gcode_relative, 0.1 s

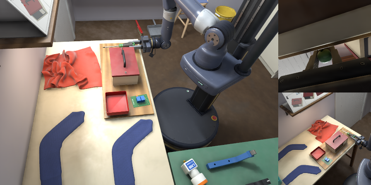R 312 -392 43, 91 -41 -6, 41 91 -1, 32. Base. Camera 857 418 843, -38 -47 -80, -83 55 8

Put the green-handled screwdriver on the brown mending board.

G91 G1 X0.3 Y0.4 Z-4.7 A0.0 B0.1 C-0.1 S52.2
